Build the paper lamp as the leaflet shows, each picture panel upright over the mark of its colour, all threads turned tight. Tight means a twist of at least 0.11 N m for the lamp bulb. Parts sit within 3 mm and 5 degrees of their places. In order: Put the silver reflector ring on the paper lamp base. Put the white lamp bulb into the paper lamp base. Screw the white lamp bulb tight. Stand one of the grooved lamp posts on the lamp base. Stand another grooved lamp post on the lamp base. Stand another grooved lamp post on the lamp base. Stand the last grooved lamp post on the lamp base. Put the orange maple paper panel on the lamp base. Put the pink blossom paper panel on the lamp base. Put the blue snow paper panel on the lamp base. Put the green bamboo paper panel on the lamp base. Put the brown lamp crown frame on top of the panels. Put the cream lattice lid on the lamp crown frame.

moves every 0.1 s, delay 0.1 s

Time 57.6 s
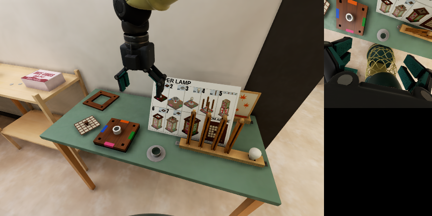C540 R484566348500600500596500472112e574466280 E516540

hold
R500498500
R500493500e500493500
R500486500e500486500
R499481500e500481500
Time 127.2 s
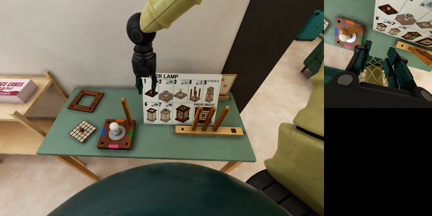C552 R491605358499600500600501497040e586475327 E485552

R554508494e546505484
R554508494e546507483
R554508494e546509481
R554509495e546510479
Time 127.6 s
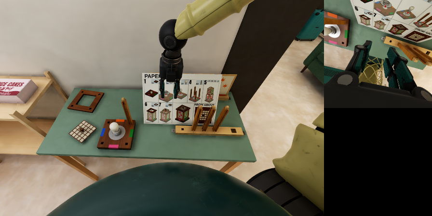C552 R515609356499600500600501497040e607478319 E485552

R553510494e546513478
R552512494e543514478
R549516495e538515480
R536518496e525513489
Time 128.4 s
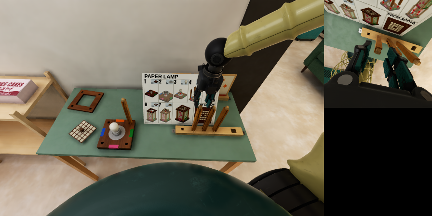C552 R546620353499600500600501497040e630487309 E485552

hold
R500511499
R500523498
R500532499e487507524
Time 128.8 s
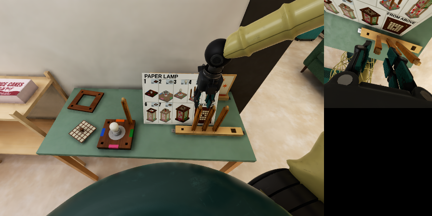C552 R546623353500600500600500497040e628488313 E485552

R500535500e486510527
R500531499e486509524
R500523499e489507518
R500511499e494505509
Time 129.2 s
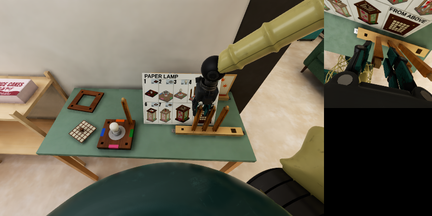C552 R546637352500600500600500497040e622491322 E485552

R500503500e498502503
hold
hold
R499500500500500500460
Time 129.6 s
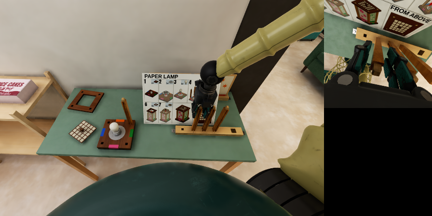C552 R547639353500600500600500497040e622492323 E485552

hold
hold
hold
hold
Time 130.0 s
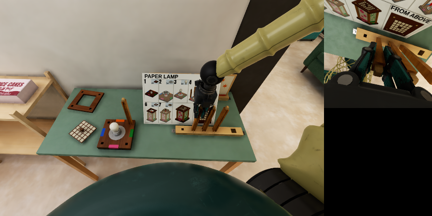C552 R546639353500600500600500497019e622492324 E485552

hold
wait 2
R499486499
R495474498500498500500e508493482
R479473493500493499500e496490492
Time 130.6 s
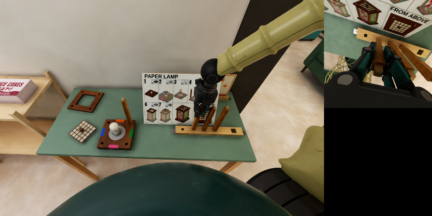C552 R546633352500600500600500498019e623490319 E485552

R462479488500489499500e477489507
R451487487500486500500e465488517
R448492485499484501500e461491521
R450496484499483501500e459495522
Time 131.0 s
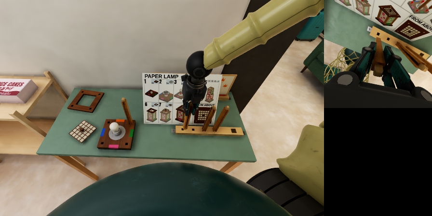C552 R527627347501600500598499518019e609484325 E485552

R451497484500483501500e459497522
R451498485500482501500e460499521
R452498485499482501500e460500519
R454499486499482501500e462502518
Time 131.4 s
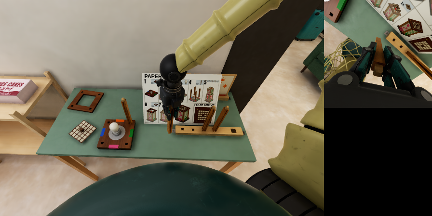C552 R506625340501600500590499543019e590482334 E485552

R456498487500482501500e463503516
R456498487500482501500e464504515
R456498486499481501500e464505514
R456499487499481501500e463506514
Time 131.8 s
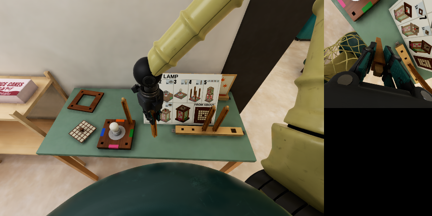C552 R487624334501600500575499566019e573483340 E485552

R457499487500482501500e464507513
R456499488500482501500e464509511
R455499488500482501500e463510511
R454498490500482501500e463511510
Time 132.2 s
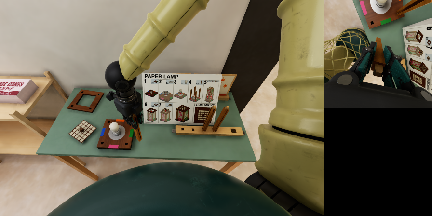C552 R468624328501600500555499584019e556487345 E485552

R453498491499482501500e463512510
R451498493499482500500e462515510
R449498496500482500500e462516509
R448499501500483501500e463519509
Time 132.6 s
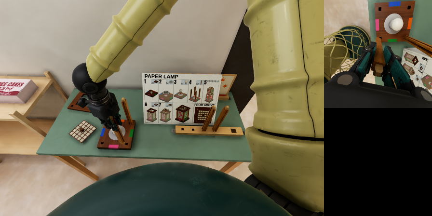C552 R446623325501600500530500595019e539493349 E485552

R448500506500484501500e465520509
R450504510500485501500e465523509
R455510512500487501500e467524508
R471516509501491501500e475520507
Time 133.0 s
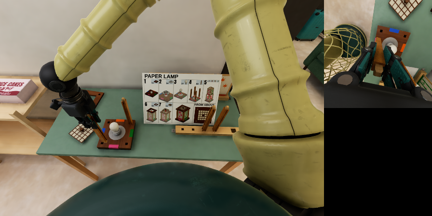C552 R425625328501600499508501600019e524502352 E485552

R487518504501495501500
R497512501
hold
hold
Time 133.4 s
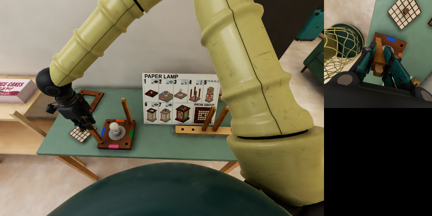C552 R421630329500600500503500600019e519506354 E485552

hold
R500501500
R500503500
R500504500
R500505500
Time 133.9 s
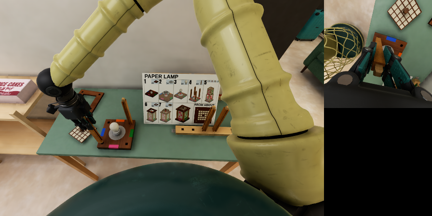C552 R421631329500600500503500600019e519507354 E485552

R501506500
R500506500
R500505499
R500505499
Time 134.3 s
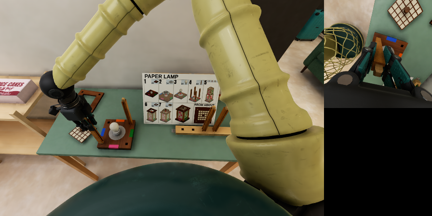C552 R422633330500600500503500600019e518508354 E485552

R500506500
R500506500
R500505500
R500505500
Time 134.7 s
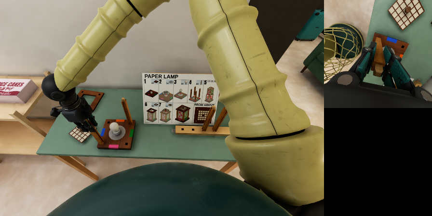C552 R422636329500600500503500600019e517509354 E485552

R500504500
hold
R500500500
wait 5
R500500500500500500521
hold
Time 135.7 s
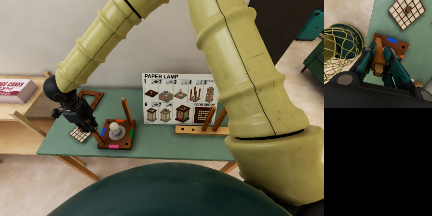C552 R422637330500600500503500600019e516509354 E485552

hold
hold
hold
hold
